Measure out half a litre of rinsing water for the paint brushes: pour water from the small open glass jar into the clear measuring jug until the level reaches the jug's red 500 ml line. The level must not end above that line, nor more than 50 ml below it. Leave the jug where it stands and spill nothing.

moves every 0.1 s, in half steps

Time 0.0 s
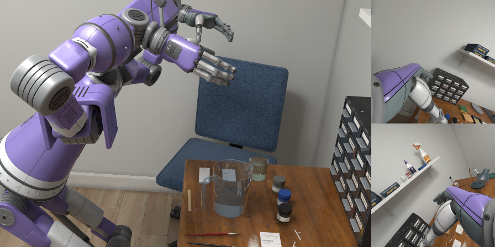C528 R527604523585539536537504407096t515488623i521606624m504606625r487607622e438599468 L530627648533548418406510468096t515512623i521394624m504394625r487393622e469679692

hold
L503504497
L509512496502502501500
L522528488505504503500
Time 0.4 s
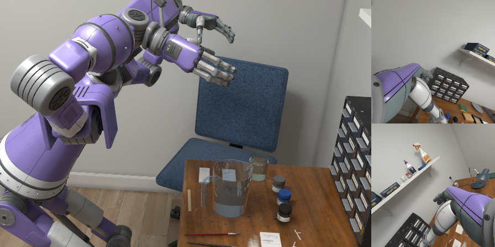C528 R527604523585539536537504407096t515488623i521606624m504606625r487607622e438599468 L531629647532549419405510469096t515512623i521394624m504394625r487393622e469679692

L535544483507506502500
L545558474509510502500
L554570470511512503500
L560578467514512505500
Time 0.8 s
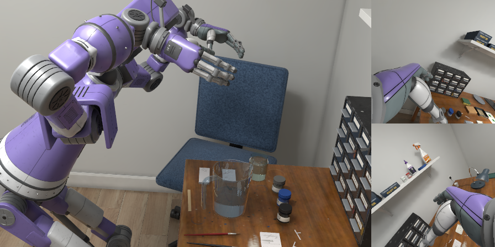C528 R527604523585539536537504407096t515488623i521606624m504606625r487607622e438599468 L541642642524555420403510477096t515512623i521394624m504394625r487393622e470683689

L559582465514512505500
L557582463514512505500
L559584463514512505500e523522478
L557584463514512505500e526524473
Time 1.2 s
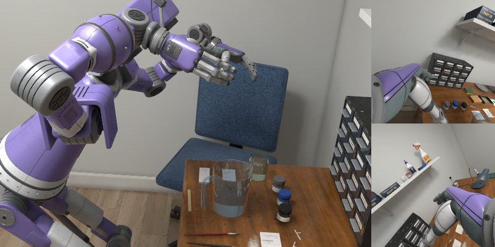C528 R527604523585539536537504407096t515488623i521606624m504606625r487607622e438599468 L553660635515563424401507487096t515512623i521394624m504394625r487393622e474687686

L554586462514512505500
L550586461514510505500
L548586461514510505500
L546588460514512505500
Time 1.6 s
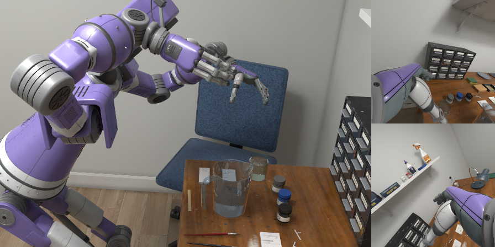C528 R527604523585539536537504407096t515488623i521606624m504606625r487607622e438599468 L563678627506571430400504496096t515512623i521394624m504394625r487393622e479692680

L543590458514512505500
L535588458513512503500
L531590457513512503500
L523586459511510503500
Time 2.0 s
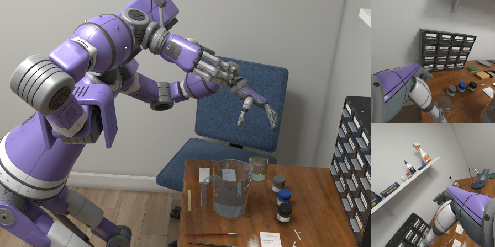C528 R527604523585539536537504407096t515488623i521606624m504606625r487607622e438599468 L570697618497577436400501506096t515512623i521394624m504394625r487393622e484696673

L516576463509506502500
L508556473504502501500
L502540483
L500520492
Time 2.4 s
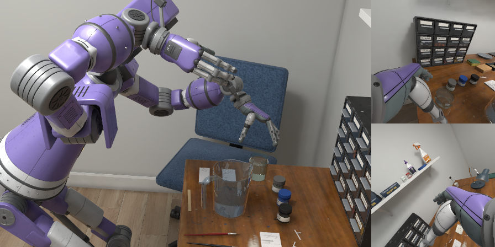C528 R527604523585539536537504407096t515488623i521606624m504606625r487607622e438599468 L571708613495579439400500508096t515512623i521394624m504394625r487393622e485700668

L499508496
hold
hold
L500500500
L501508494
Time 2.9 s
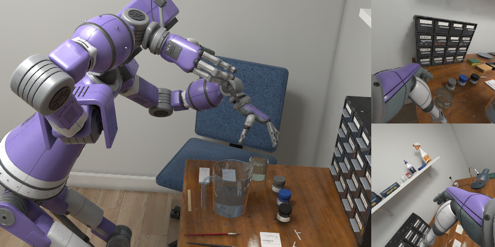C528 R527604523585539536537504407096t515488623i521606624m504606625r487607622e438599468 L571709613495579439400500508096t515512623i521394624m504394625r487393622e485701668

L502520485
L504538472
L505552462
L502556458
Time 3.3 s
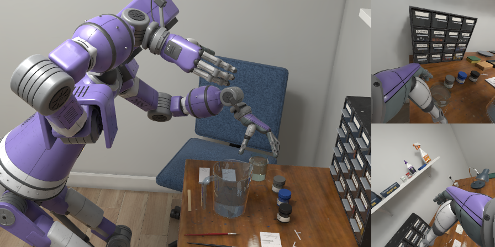C528 R527604523585539536537504407096t515488623i521606624m504606625r487607622e438599468 L572716608495579439400500508096t515512623i521394624m504394625r487393622e484704665

L501552461
L499540469
L499526480
L500512490
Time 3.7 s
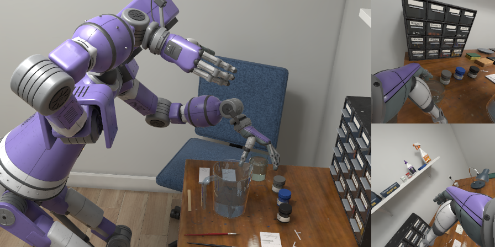C528 R527604523585539536537504407096t515488623i521606624m504606625r487607622e438599468 L572724601495579439400500508096t515512623i521394624m504394625r487393622e484708660

hold
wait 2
Lt500495501i500505501m500506500r500506500
Lt500489501i500511501m500511500r500511500
Lt500489501i500512501m500512500r500512500
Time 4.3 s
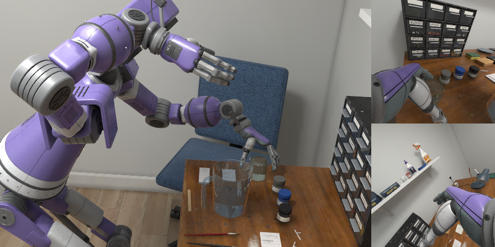C528 R527604523585539536537504407096t515488623i521606624m504606625r487607622e438599468 L572725601495579439400500508092t515507624i521400625m504399625r488399622e483708660

Lt500488500i500512500m500512500r500512500
Lt500488500i500511500m500512500r500512500
Lt500488500i500511500m500512500r500512500
Lt500487500i500511500m500512500r500512500
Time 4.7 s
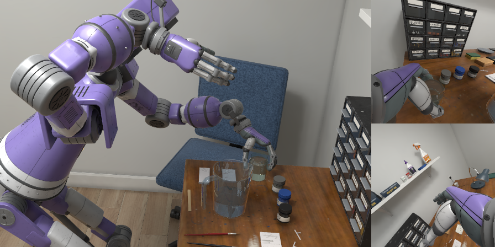C528 R527604523585539536537504407096t515488623i521606624m504606625r487607622e438599468 L572725601495579439400500508066t515494624i521414626m504413625r488413622e483708660

Lt500489500i500511500m500499500r500512500
Lt500494500i500502500m500501500r500501500
Lt501478497i500508499m500505499r500502500
Lt502463492i499516497m500511498r501504499
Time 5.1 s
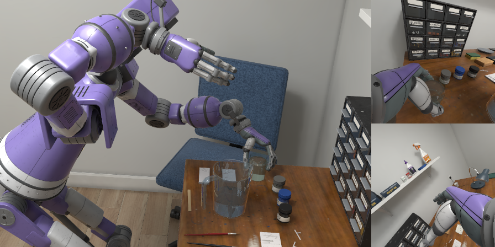C528 R527604523585539536537504407096t515488623i521606624m504606625r487607622e438599468 L572725601495579439400500508058t516491625i521419626m504416626r487419622e483708660

Lt502460490i499520496m500512497
L500496500t501459489i499522495m500514497
L500486500
L502468500500504500500
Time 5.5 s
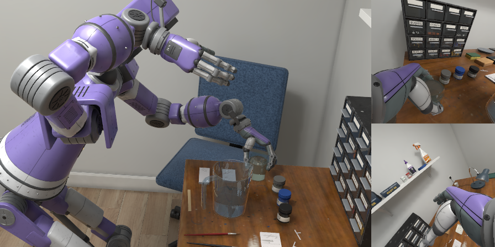C528 R527604523585539536537504407096t515488623i521606624m504606625r487607622e438599468 L572724601495579439400500508056t516489624i521420625m503416625r487419622e484708660

L501444498500508500500
L498422492501514498500
L494404485501522498500
L492394475501526498500
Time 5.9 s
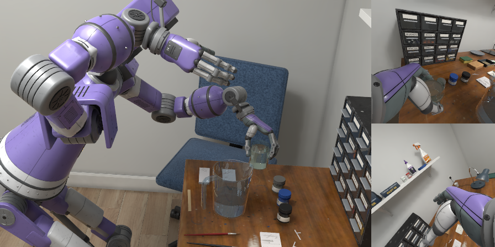C528 R527604523585539536537504407096t515488623i521606624m504606625r487607622e438599468 L572712600491579440401501515056t516489625i521420625m503416625r487419622e490702661

L488394466503528497500
L482398453503528497500
L475406440502528500500
L470422427502528500500
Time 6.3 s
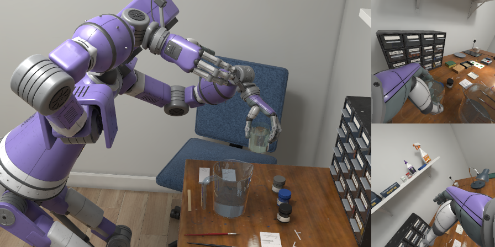C528 R527604523585539536537504407096t515488623i521606624m504606625r487607622e438599468 L567689590480581445407502536056t516489625i521420625m503416625r487419622e501693657

L465438416501528498500
L465460418501526498500
L467478426501520498500t500460489m501514498
L476492444501514498500
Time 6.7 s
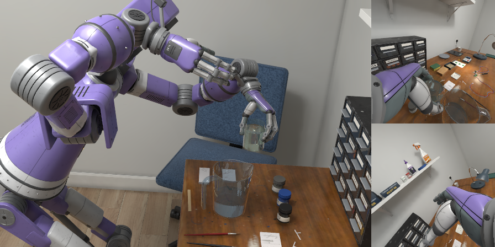C528 R527604523585539536537504407096t515488623i521606624m504606625r487607622e438599468 L561680575472582450414502552056t516489625i521420625m503416625r487419622e508688648

L483498463500508500500
L491500480500504500500
hold
L500498500
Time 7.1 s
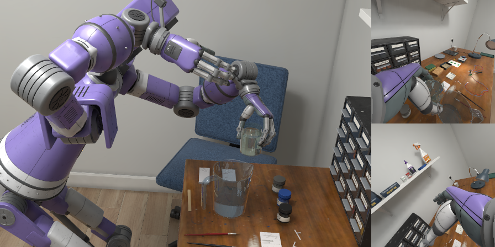C528 R527604523585539536537504407096t515488623i521606624m504606625r487607622e438599468 L558680568470582452417502556056t515489624i521420625m504416625r487418622e509688645

hold
Lt504458488i499525495m501517497
hold
L500498500
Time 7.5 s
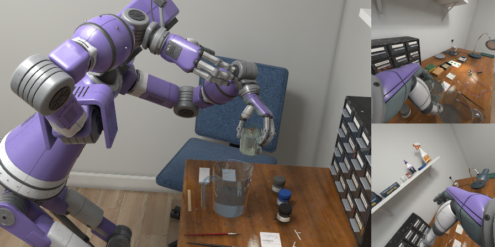C528 R527604523585539536537504407096t515488623i521606624m504606625r487607622e438599468 L558680568470582452417502556056t516489625i521420625m504416625r487419622e509688645

hold
hold
hold
hold
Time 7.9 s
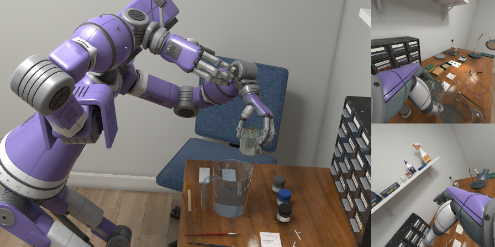C528 R527604523585539536537504407096t515488623i521606624m504606625r487607622e438599468 L558680568470582452417502556056t516489625i521420625m504416626r487419622e509688645

hold
hold
hold
hold
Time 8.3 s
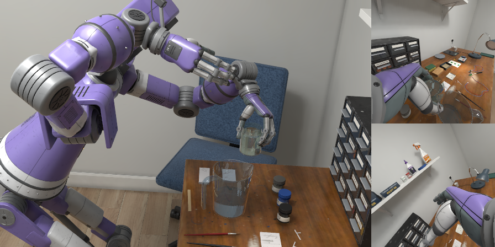C528 R527604523585539536537504407096t515488623i521606624m504606625r487607622e438599468 L558680568470582452417502556056t516489625i521420625m504416626r487419622e509688645

hold
hold
hold
hold
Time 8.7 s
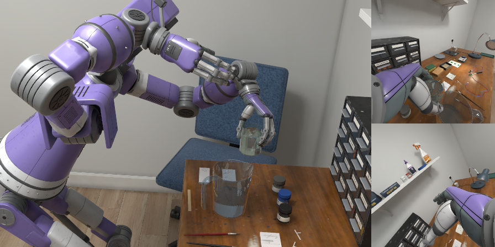C528 R527604523585539536537504407096t515488623i521606624m504606625r487607622e438599468 L558680568470582452417502556056t516489625i521420625m504416626r487419622e509688645

hold
hold
hold
hold
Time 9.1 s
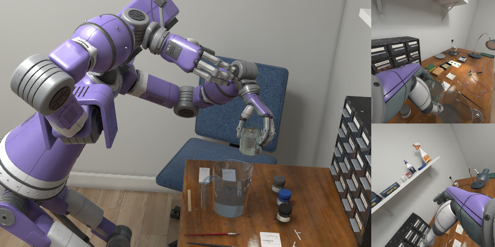C528 R527604523585539536537504407096t515488623i521606624m504606625r487607622e438599468 L558680568470582452417502556056t516489625i521420625m504416626r487419622e509688645

hold
hold
hold
hold
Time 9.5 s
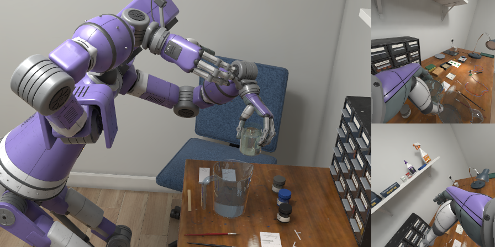C528 R527604523585539536537504407096t515488623i521606624m504606625r487607622e438599468 L558680568470582452417502556056t516489625i521420625m504416626r487419622e509688645

hold
hold
hold
L492500492503500495500
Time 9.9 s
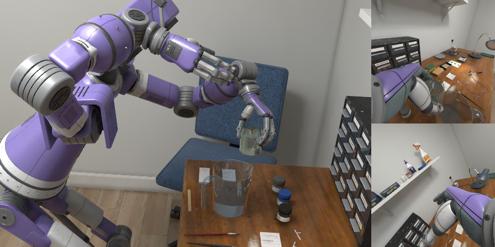C528 R527604523585539536537504407096t515488623i521606624m504606625r487607622e438599468 L558680568470582452417502556056t516489625i521420625m504416626r487419622e509688645

L484502483506500490500
L480504478509500485500
L480506478512500483500
L480508478514500482500
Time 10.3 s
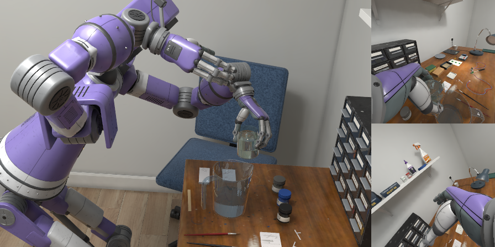C528 R527604523585539536537504407096t515488623i521606624m504606625r487607622e438599468 L555681565476586456417506556056t516489625i521420625m504416626r487419622e509689644

L480510478514500480500
L478512477515500478500
L478516479517500477500
L483518481519502475500
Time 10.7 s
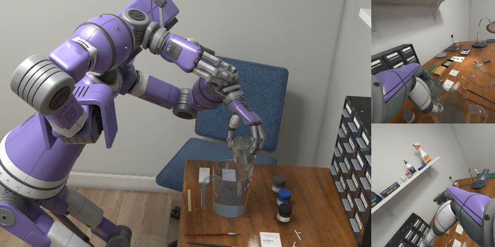C528 R527604523585539536537504407096t515488623i521606624m504606625r487607622e438599468 L551684560492594467419513557056t517489625i521420625m504416626r487419622e509689643

L486520485520502472500
L489514488520500472500
L490504494520500472500
L493498496520500472500
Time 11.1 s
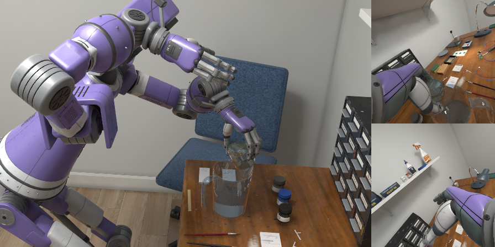C528 R527604523585539536537504407096t515488623i521606624m504606625r487607622e438599468 L549688559508597479422519559056t517489625i521420625m504417626r487419622e510689642

L493498496520500472500
L493500496520500472500
L493500496520500472500
L493500496520500472500
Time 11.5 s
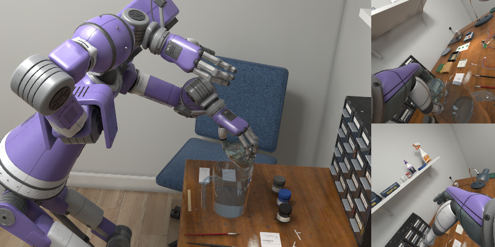C528 R528604523585539536537504407096t515488623i521606624m504606625r487607622e438599468 L549688558528596493426526563056t517489625i521420625m504417626r487419622e511687641

L495500495520500474500
L495498497517500477500
L498498499514500482500
L498500499513500485500
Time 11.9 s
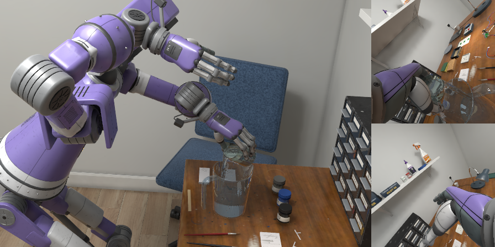C528 R527604523585539536537504407096t515488623i521606624m504606625r487607622e438599468 L548688558545589506431530566056t518489625i521420625m504417626r487420622e513685639

L498500499511500485500
L498498499509502485500
L498498499509500487500
L498500499510500489500
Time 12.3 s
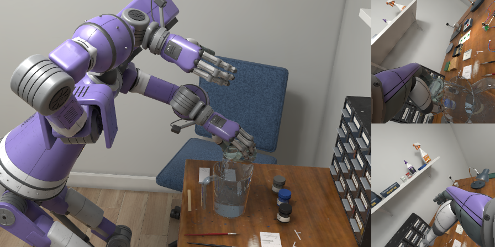C528 R527604523585539536537504407096t515488623i521606624m504606625r487607622e438599468 L548688558554583513435532569056t518489625i521420625m504417626r487420622e513684638

L498502499508500490500
L498502500507500488500
L500502500509500487500
L500504500509500487500
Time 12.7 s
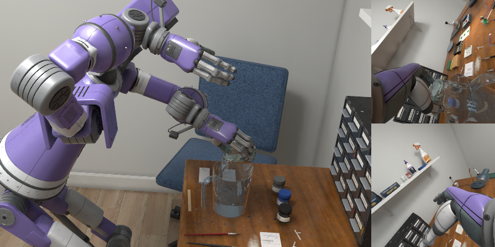C528 R527604523585539536537504407096t515488623i521606624m504606625r487607622e438599468 L548688558560578517437533570056t518489625i521420625m504417626r487420622e514684637

L500504500509500487500
L500504500509500487500e504494501
L500504500508500490500
L500500500500500500500
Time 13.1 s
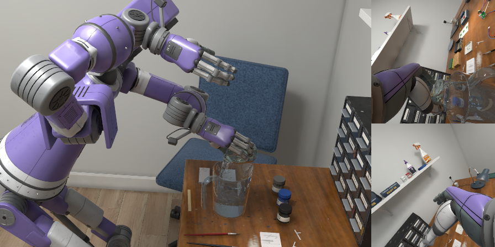C528 R527604523585539536537504407096t515488623i521606624m504606625r487607622e438599468 L549689558567571522440534573056t518489625i521420625m504417626r487420622e514683637

L498494500492500510500
L500492500486500520500
L500492500483500525500
L502494501481500525500
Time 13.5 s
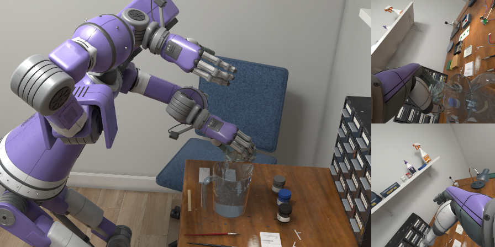C528 R527604523585539536537504407096t515488623i521606624m504606625r487607622e438599468 L548688558558580516436532570056t518489625i521420625m504417626r487420622e514684637

L502494501481500525500
L503496503481500525500
L502498501481500525500e497502511
L503498503480500526500t500457488i500525495r500505499
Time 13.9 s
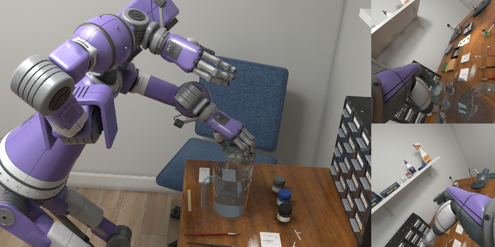C528 R527604523585539536537504407096t515488623i521606624m504606625r487607622e438599468 L548688558542590504431529566056t518489625i521420625m504417626r487420622e513685639

L505496505481500525500
L508490508480500528500
L513482511479500530500
L516478515479500530500
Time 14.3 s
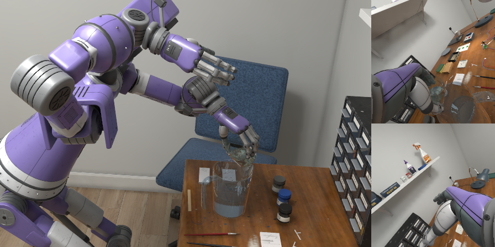C528 R527604523585539536537504407096t515488623i521606624m504606625r487607622e438599468 L549686559524597490425524562056t518489625i522420625m504417626r487420621e512686641

L517478519479500530500
L517482520479500530500
L520484522477500530500
L522488521477500530500
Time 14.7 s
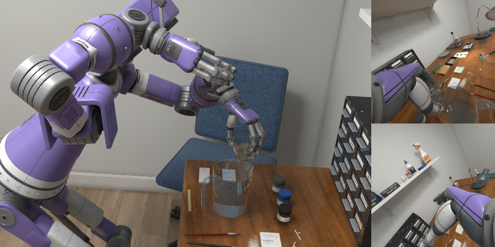C528 R527604523585539536537504407096t515488623i521606624m504606625r487607622e438599468 L552683562502597475421517559056t517489625i522420625m504417626r487420621e511686644

L522490523477498530500
L522492521479498530500
L520494522479500530500
L519494520479500530500
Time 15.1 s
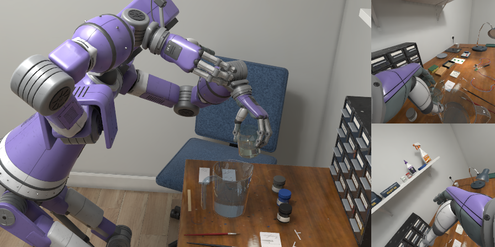C528 R527604523585539536537504407096t515488623i521606624m504606625r487607622e438599468 L556681566481589459418508556056t517489625i522420625m504417626r487420621e510688645

L517496519480500528500
L511498510488500517500
hold
L500498500
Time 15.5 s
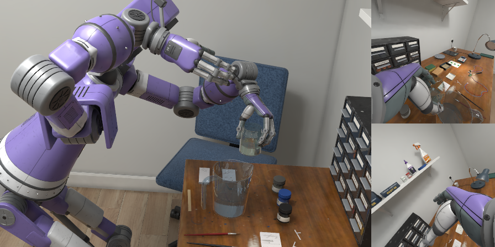C528 R528604523585539536537504407096t515488623i521606624m504606625r487607622e438599468 L558680568469582451417503556056t517489625i522420625m504417626r487420621e509688645

hold
hold
L500500500500500500500
L500500502
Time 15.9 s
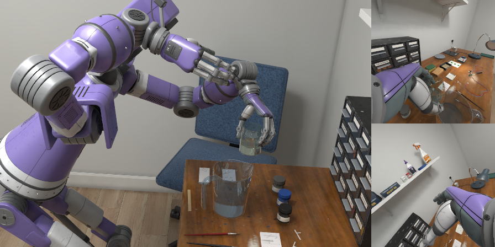C528 R527604523585539536537504407096t515488623i521606624m504606625r487607622e438599468 L558680568470582451417503556056t517489625i522420625m504417626r487420621e509688645

L504498509
L509498520500496500500
L516500541500490500500
L525506560500484500500
